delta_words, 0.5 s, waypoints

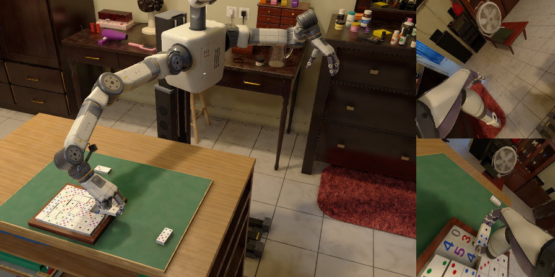R -312 934 993, 3 100 1, 95 -3 -32, 56, tips 15 11 124, 24 82 125, 6 82 125, -10 42 56, -22 41 51. L 507 704 1638, 0 100 0, -80 0 60, 96, tips 15 12 123, 21 -106 124, 4 -106 125, -13 -107 122, -28 -104 102. Base. Camera 1814, 1 55 84, 100 -2 0

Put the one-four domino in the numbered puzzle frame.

R left 1 down 9 near 2 tipaway 0 close 14t501512499i499493499m500494499r501499500l501499501 L right 0 B500500501
